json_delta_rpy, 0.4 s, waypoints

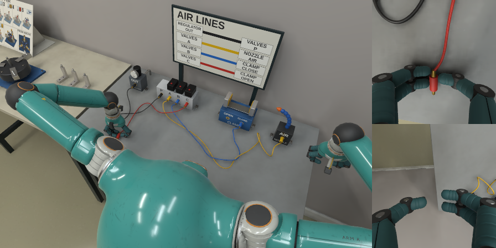R 417 -398 192, 31 -11 -94, 4 99 -10, 23, tips 0 -20 129, 12 19 131, -12 20 131. L 282 433 -1, 0 1 -100, 22 -97 -1, 12, tips 0 15 129, 12 -14 130, -12 -14 130. Base. Camera -227 -155 943, 58 28 -76, 45 -89 2

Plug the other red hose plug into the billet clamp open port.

{"right": {"position": {"x": 0.3, "y": 0.4, "z": 0.5}, "thumb": {"thumb_x": 0.0, "thumb_y": 0.1, "thumb_z": 0.0}, "index": {"index_x": 0.0, "index_y": -0.3, "index_z": -0.1}, "middle": {"middle_x": 0.0, "middle_y": 0.4, "middle_z": -0.1}}, "left": {"position": {"x": -0.3, "y": -0.2, "z": -2.8}, "rotation": {"roll": -0.1, "pitch": 0.0, "yaw": 0.0}, "grip": 0.10, "thumb": {"thumb_x": 0.0, "thumb_y": 1.2, "thumb_z": 0.0}, "index": {"index_x": 0.0, "index_y": 4.0, "index_z": 0.5}, "middle": {"middle_x": 0.0, "middle_y": 0.9, "middle_z": 0.5}}, "base": {"forward": 0.0, "left": 0.1, "turn_left": 0.0}}
